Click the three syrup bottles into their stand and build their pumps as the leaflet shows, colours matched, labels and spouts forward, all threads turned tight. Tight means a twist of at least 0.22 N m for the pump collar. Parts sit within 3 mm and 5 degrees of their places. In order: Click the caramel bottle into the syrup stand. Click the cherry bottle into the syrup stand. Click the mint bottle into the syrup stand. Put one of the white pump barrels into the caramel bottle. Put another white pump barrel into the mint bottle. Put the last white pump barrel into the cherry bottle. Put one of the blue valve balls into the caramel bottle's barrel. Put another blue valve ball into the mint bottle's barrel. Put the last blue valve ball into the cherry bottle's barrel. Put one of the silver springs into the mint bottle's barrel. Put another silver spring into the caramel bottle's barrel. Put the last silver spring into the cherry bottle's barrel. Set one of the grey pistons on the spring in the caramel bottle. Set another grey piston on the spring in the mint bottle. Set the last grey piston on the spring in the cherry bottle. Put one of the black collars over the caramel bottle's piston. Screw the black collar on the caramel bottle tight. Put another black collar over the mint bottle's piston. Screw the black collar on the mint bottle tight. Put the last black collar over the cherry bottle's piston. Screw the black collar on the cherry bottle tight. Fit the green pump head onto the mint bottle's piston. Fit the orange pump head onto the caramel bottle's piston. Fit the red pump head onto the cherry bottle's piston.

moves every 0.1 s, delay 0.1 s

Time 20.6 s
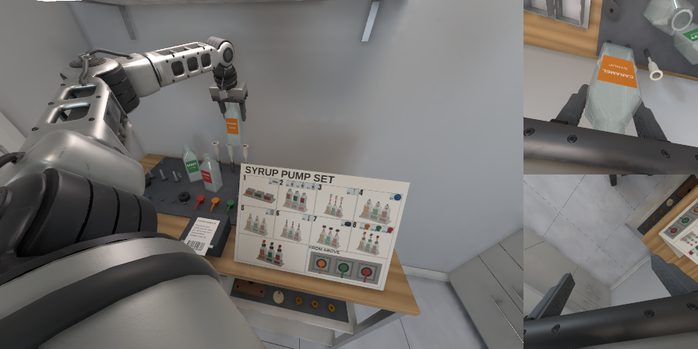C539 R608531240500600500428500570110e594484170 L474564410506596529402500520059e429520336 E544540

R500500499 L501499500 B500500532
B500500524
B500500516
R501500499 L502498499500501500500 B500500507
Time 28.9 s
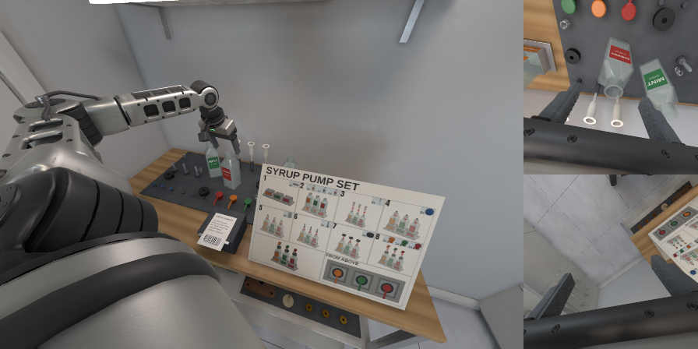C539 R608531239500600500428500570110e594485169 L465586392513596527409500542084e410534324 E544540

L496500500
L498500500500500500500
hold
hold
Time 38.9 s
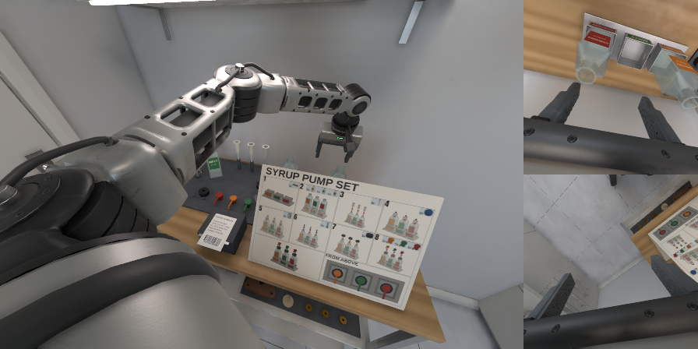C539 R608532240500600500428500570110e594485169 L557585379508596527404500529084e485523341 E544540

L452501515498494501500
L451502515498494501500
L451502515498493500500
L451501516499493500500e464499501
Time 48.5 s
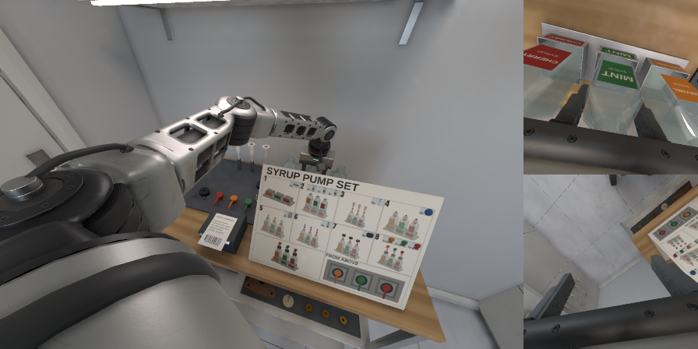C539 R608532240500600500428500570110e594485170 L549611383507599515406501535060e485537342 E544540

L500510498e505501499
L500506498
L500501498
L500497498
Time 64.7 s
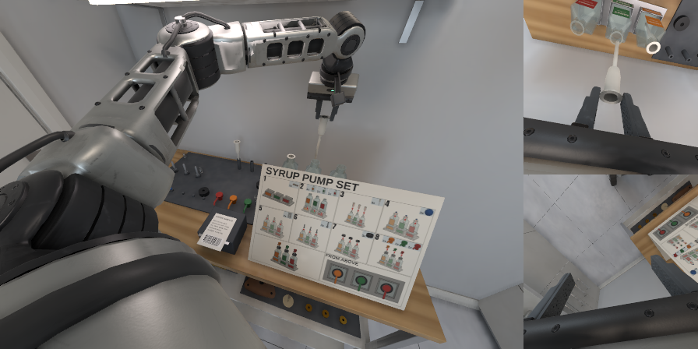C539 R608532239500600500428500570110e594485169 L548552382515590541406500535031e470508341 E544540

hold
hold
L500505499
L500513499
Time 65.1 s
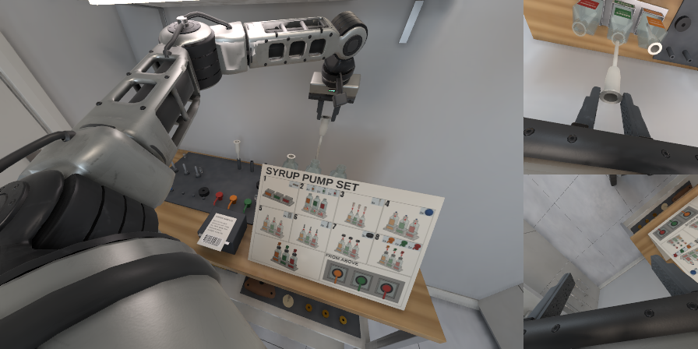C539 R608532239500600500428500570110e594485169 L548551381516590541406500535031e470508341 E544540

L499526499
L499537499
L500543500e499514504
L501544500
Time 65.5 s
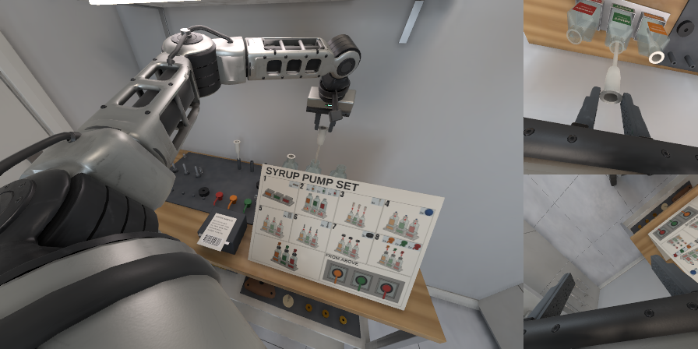C539 R608532239500600500428500570110e594485169 L548565381515590541406500535031e469514342 E544540

L500541499
L499537500
L500532500
L500528500
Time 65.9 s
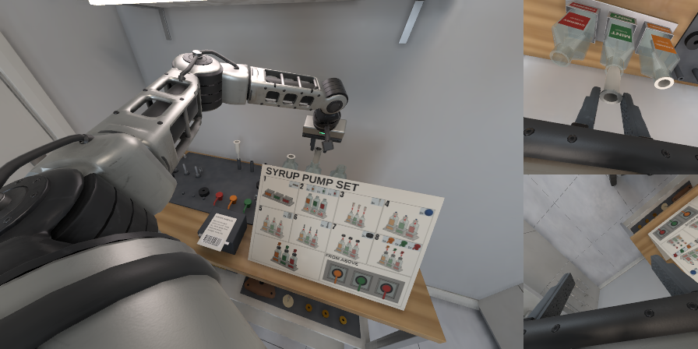C539 R608532239500600500428500570110e594485169 L548581381515590541406500535031e470520343 E544540

L500521500e502505500
L500514500
L500506499
hold
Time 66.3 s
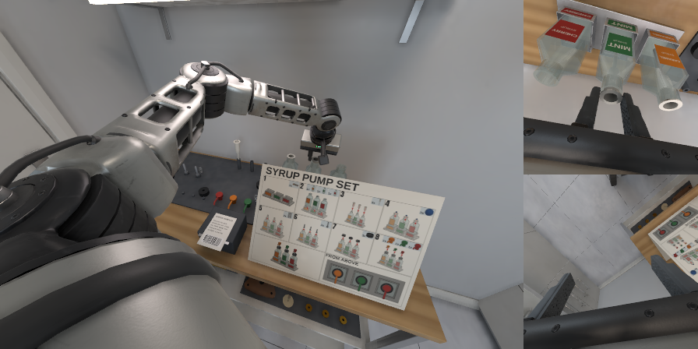C539 R608532239500600500428500570110e594485169 L548591381516590541406500535031e471523344 E544540

hold
L500500500500500500511
hold
hold
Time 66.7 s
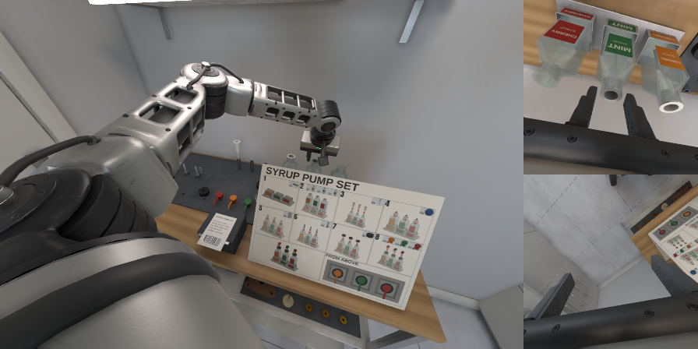C539 R608532239500600500428500570110e594485169 L548591381516590541406500535042e471523344 E544540

L500500500
L500496500
L499488501
L494481503
L487477507
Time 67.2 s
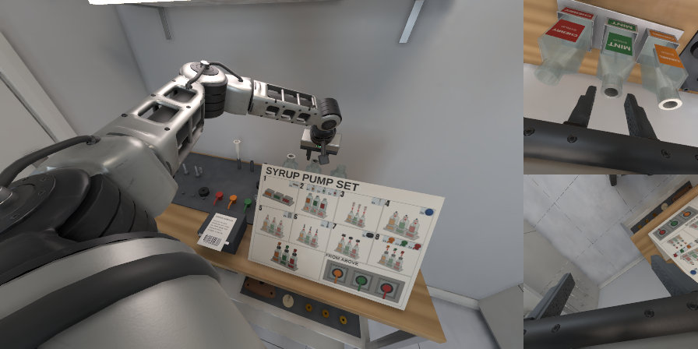C539 R608532239500600500428500570110e594485169 L547587381516590541406500535042e469522344 E544540

L478480514500500500503
L468489520
L461498523
L457503525e468503499
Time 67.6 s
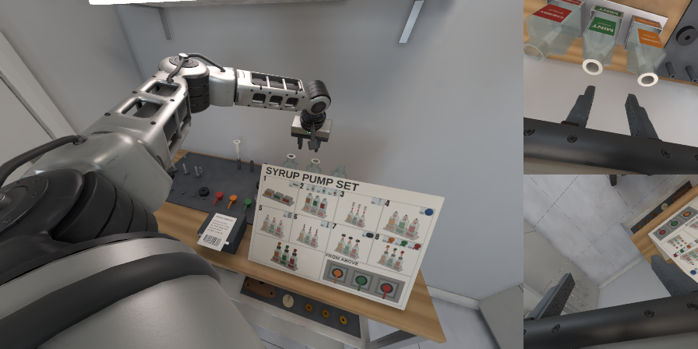C539 R608532240500600500428500570110e594485169 L536580388516590541406500535045e457521344 E544540

L455506527e468503497
L455506527
L456506527
L455506526
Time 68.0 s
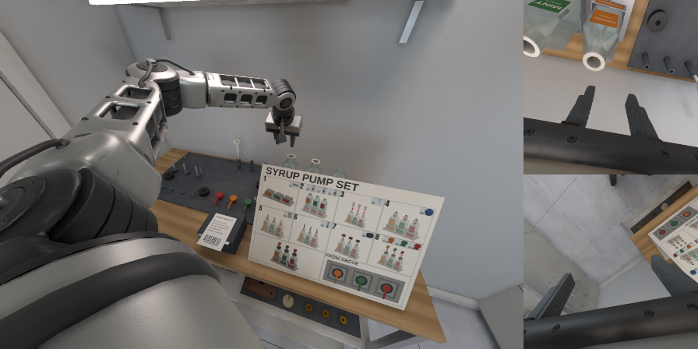C539 R608532239500600500428500570110e594485169 L516583400516590541406500535045e443524342 E544540

L455506526
L456506527
L456506527500500501500
L455506526e489502496
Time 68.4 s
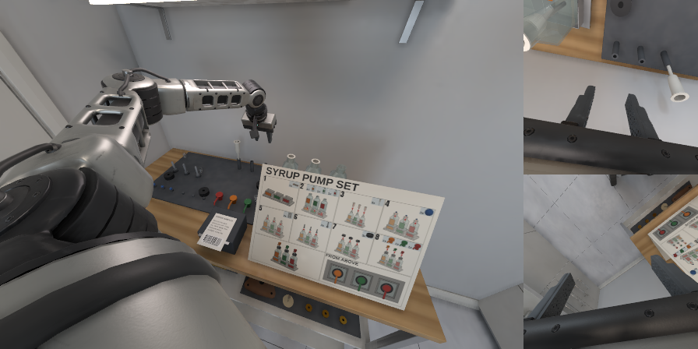C539 R608532239500600500428500570110e594485169 L496585412516590541406500535045e435527340 E544540

L456505526
L457505526
L464505522
L477503514500500500500
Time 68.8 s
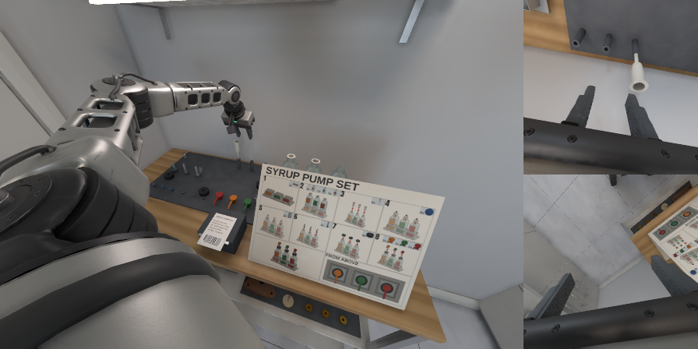C539 R608531239500600500428500570110e594485169 L477588423515590541406500535045e432529339 E544540

L488501507
L493500504
L496501502
hold
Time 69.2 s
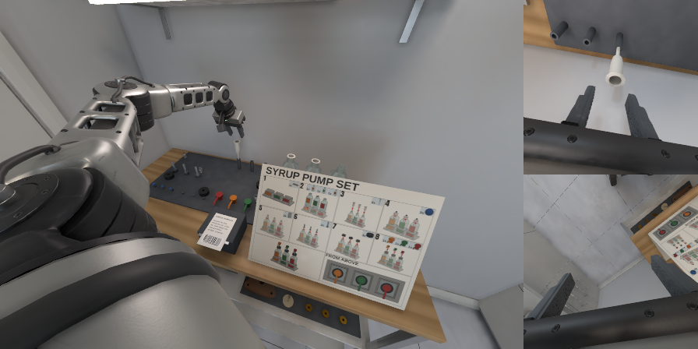C539 R608531240500600500428500570110e594485169 L471588426515590541406500535045e432529339 E544540

hold
hold
L500504501
L500510501
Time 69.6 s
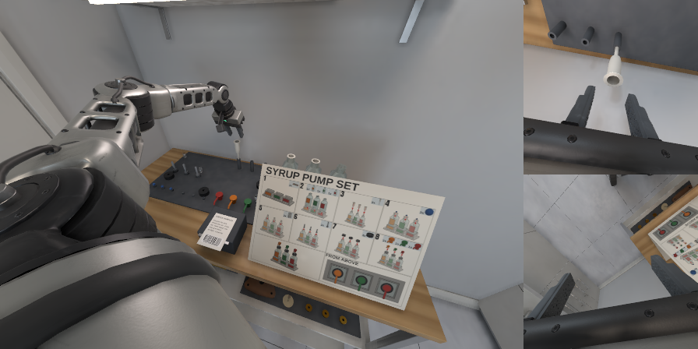C539 R608531240500600500428500570110e594485169 L471589426515590541406500535045e432529339 E544540

L500516501
L500518501
L500514501
L500509500
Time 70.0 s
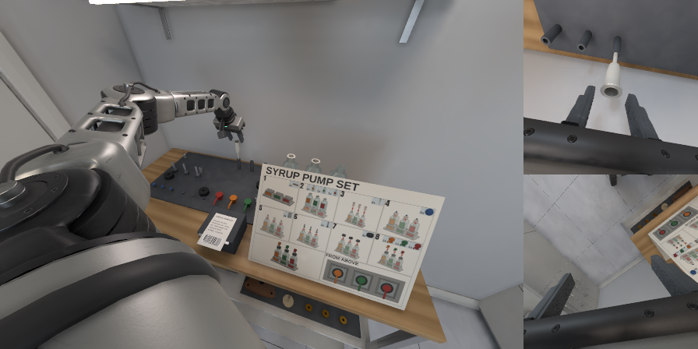C539 R608531239500600500428500570110e594485169 L471596427515590541406500535045e434532340 E544540

hold
L500501500
L500500500500500500482
hold
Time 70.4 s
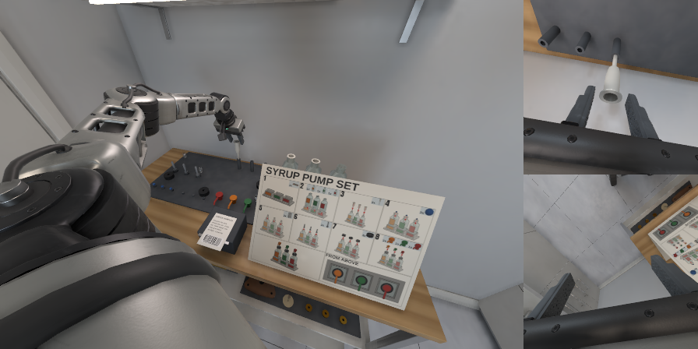C539 R608531239500600500428500570110e594485169 L471597427515590541406500535042e434532340 E544540

hold
L500500500500500500493
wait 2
L500491500
L500479500
L500464500e497488499
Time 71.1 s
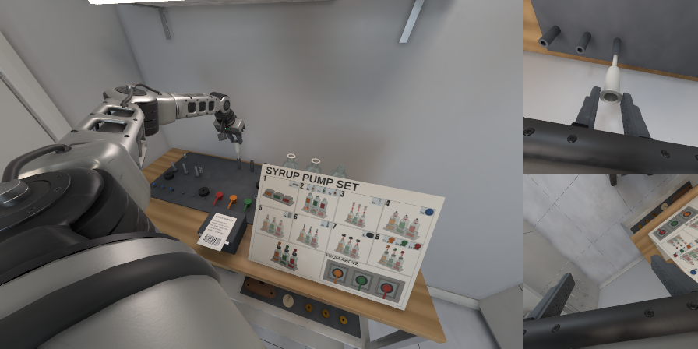C539 R608531239500600500428500570110e594485169 L471594427515590541406500535031e433531339 E544540

L502454499e497483498
L507454496
L514459492
L525467487
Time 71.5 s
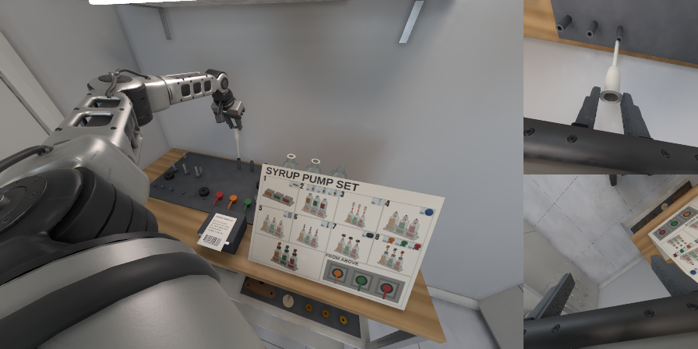C539 R608532240500600500428500570110e594485169 L472578426515590541406500535031e432526339 E544540

L535474482
L541479479
L544482476
L545483475e515488504
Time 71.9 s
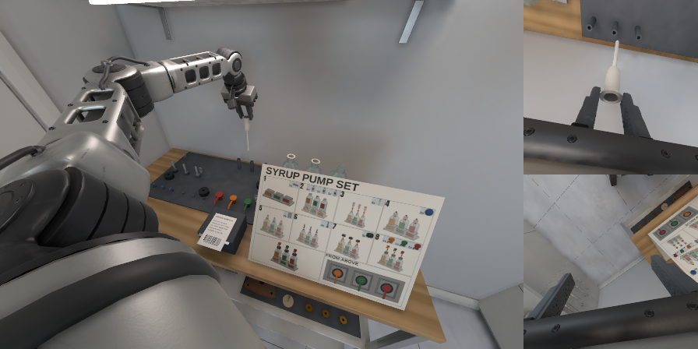C539 R608532239500600500428500570110e594485169 L489564417515590541406500535031e436521339 E544540

L545484476e519486504
L545484476e522487504
L545484475e524488504
L545485475e527489504
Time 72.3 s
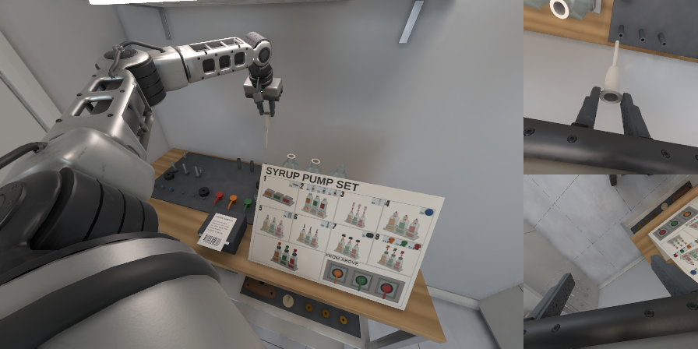C539 R608532239500600500428500570110e594485169 L509557406515590541406500535031e445515341 E544540

L545487476e530489503
L546491476e532488501
L547493475
L546496474
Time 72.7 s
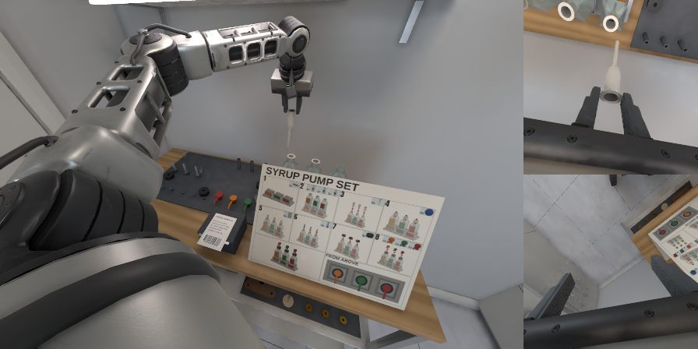C539 R608532239500600500428500570110e594485169 L527552397515590541406500535031e455511342 E544540

L547498474
L548500475e540493494
L547500475
L546500475
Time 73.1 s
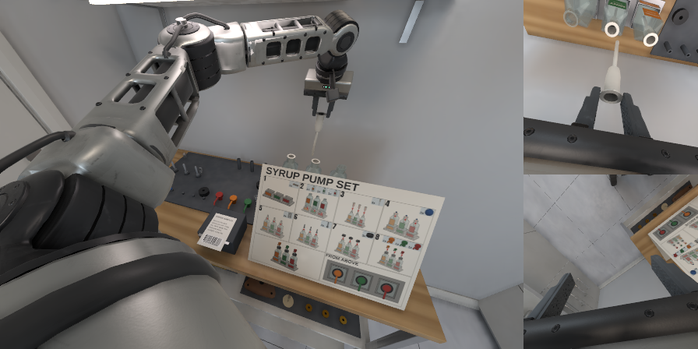C539 R608532239500600500428500570110e594485169 L551551384515590541406499535031e476508339 E544540

L543501476
L532501483
L519501490
L509500495
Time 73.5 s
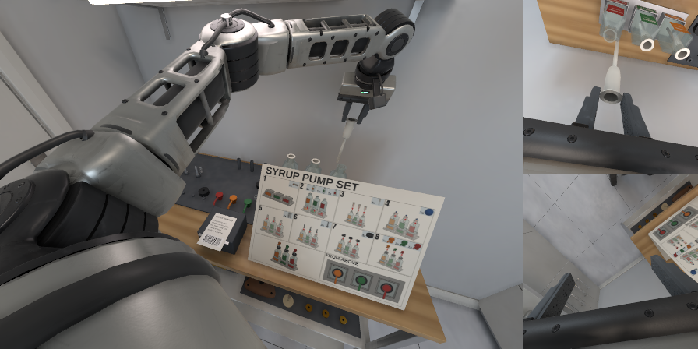C539 R608532240500600500428500570110e593485169 L566551376515590541406499535031e488508336 E544540

L505500497
hold
hold
hold
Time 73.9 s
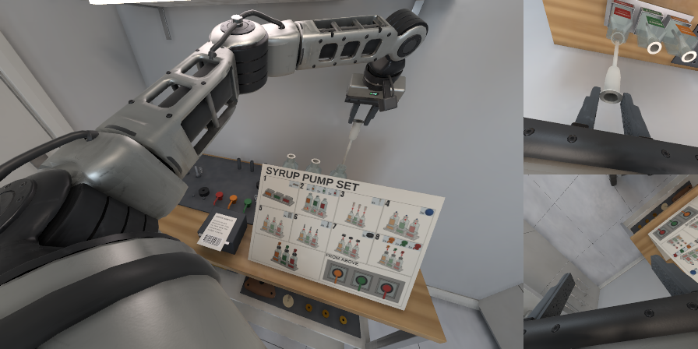C539 R608531240500600500428500570110e594485169 L569551374515590541406500535031e491508335 E544540

L500506500
L500513499e498503502
L499526499e497507504
L499536498e497512505
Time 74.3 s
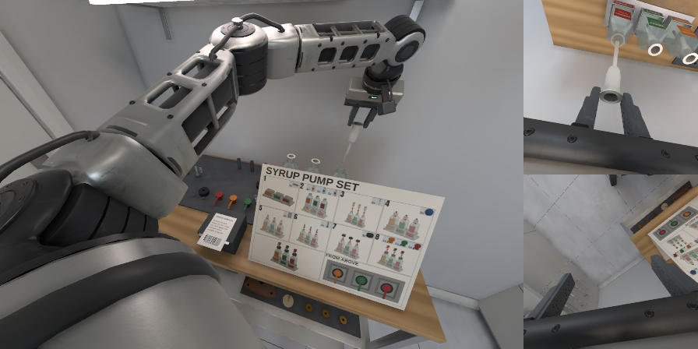C539 R608532240500600500428500570110e594485169 L569555374515590541406500535031e490510336 E544540

L500543499e499516505
L500544500
L500541500
L500537500
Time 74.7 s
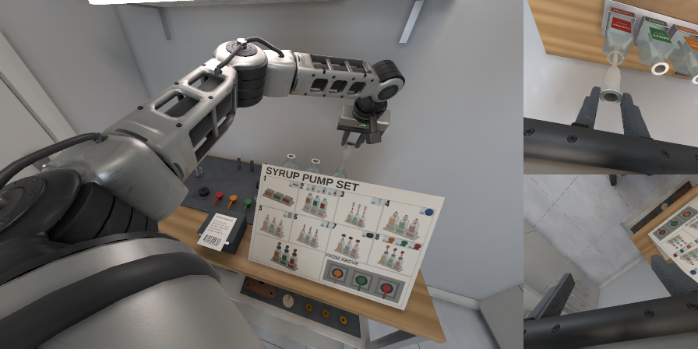C539 R608532239500600500428500570110e594485169 L569572373515590541406500535031e490516337 E544540

L500532500
L500528500
L500521500
L500514499e502505500
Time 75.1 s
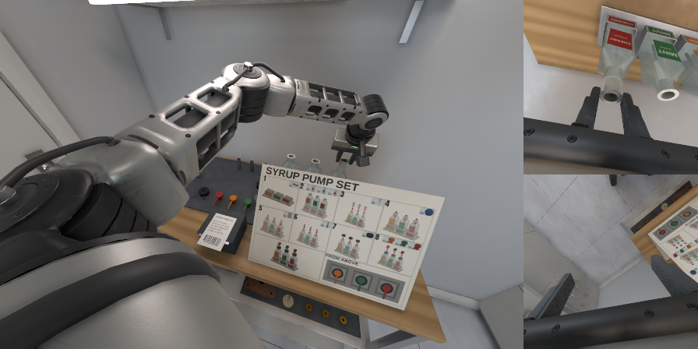C539 R608532239500600500428500570110e594485169 L569588373515590541406500535031e491524338 E544540

L500507500e502499499
Le500498499
hold
hold
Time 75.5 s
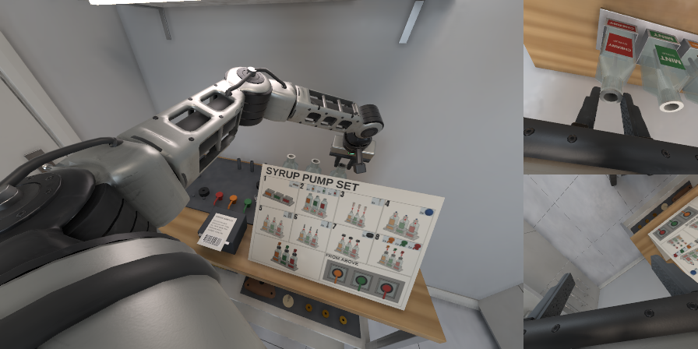C539 R608531239500600500428500570110e594485169 L569590373515590541406500535031e492524338 E544540

hold
hold
L500501500500500500511
hold
L500500500
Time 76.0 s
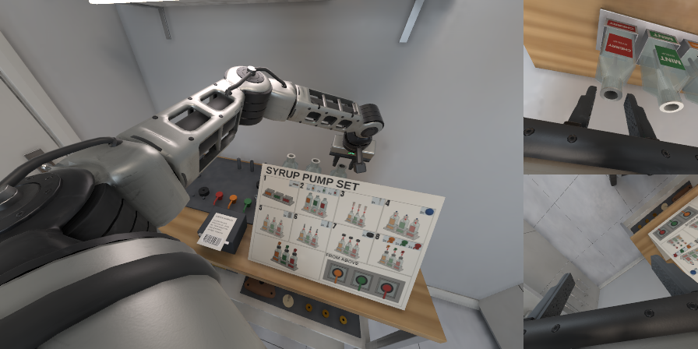C539 R608531239500600500428500570110e594485169 L569591373515590541406500535042e492524338 E544540

hold
L500495500
L499488500
L494481502
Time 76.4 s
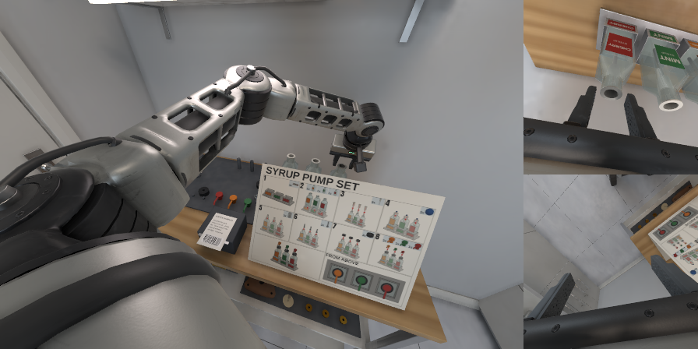C539 R608531239500600500428500570110e594485169 L569588373515590541406500535042e491523338 E544540

L486477504499500500500
L475482506498501501484
L465492509497502501500
L458501511497503501500
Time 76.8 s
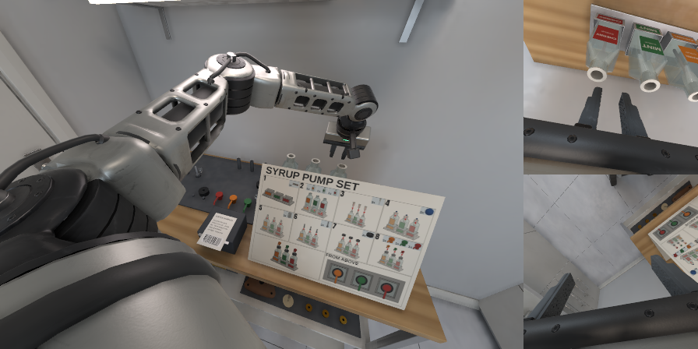C539 R608531239500600500428500570110e594485169 L558581376515591539407500537026e480519341 E544540

L453506512497503502500e456500508
L451508513497503502500e456500505
L451509513496503501500
L450510512496502502500
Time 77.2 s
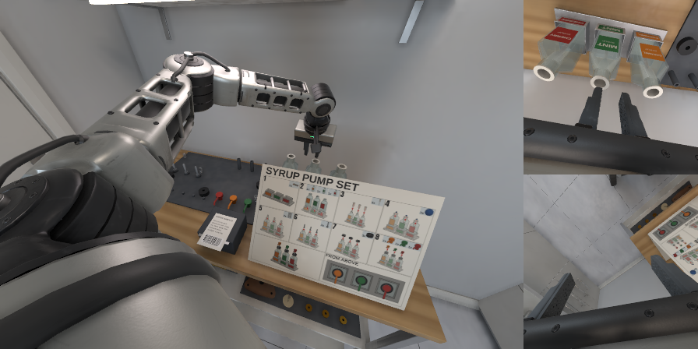C539 R608532240500600500428500570110e594485169 L537584381516593533409500541026e460520344 E544540

L450510512497502502500
L452512512497503502500
L453515512497503502500
L454518512497502502500e470507493
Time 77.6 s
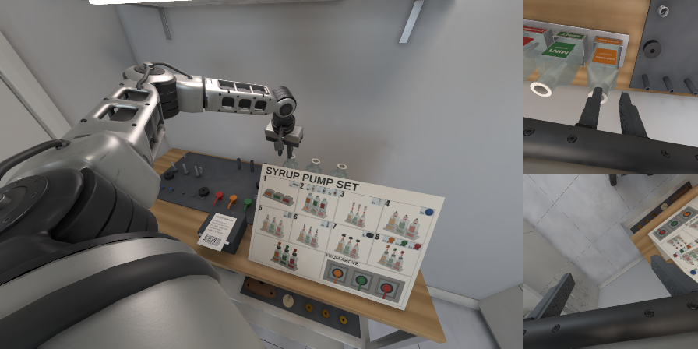C539 R608531239500600500428500570110e594485169 L515590387514595528411500545026e443525342 E544540

L455521512497502502500e473506492
L456524512497503501500
L457527511497503501500
L458527511498502502500
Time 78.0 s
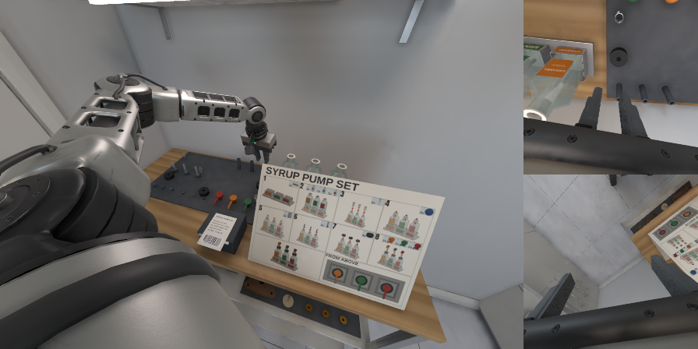C539 R608531239500600500428500570110e594485169 L495600392514596523413501549026e431529338 E544540

L457527511498502502500
L458527510497502502500
L459527510497502502500
L466522509498502501500
